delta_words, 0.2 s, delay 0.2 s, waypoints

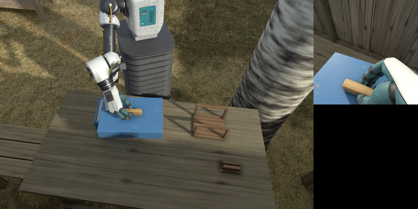R -105 754 530, 52 85 11, 3 11 -99, 15, tips 15 32 124, 24 61 125, 6 61 125, -10 42 56, -22 42 51. Base. Camera 1037, 1 80 60, 100 -1 0

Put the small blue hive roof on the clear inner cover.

R left 60 down 10 away 80 tipaway 1 close 14t503526490i498487495m499487494r500500500l500500500 B500500500
